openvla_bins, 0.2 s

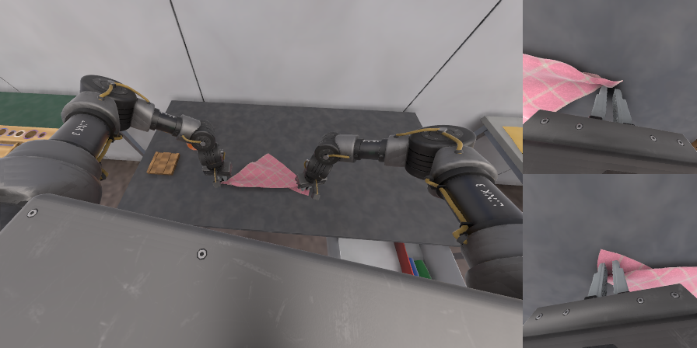R 196 62 781, -1 44 90, -98 17 -9, 11. L -179 19 806, 1 43 90, -100 -5 4, 12. Base. Head 12 60. Camera 1522, 0 -50 -87

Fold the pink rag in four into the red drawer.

129 138 123 124 119 110 26 126 137 123 122 128 128 28 128 128 128 128 128
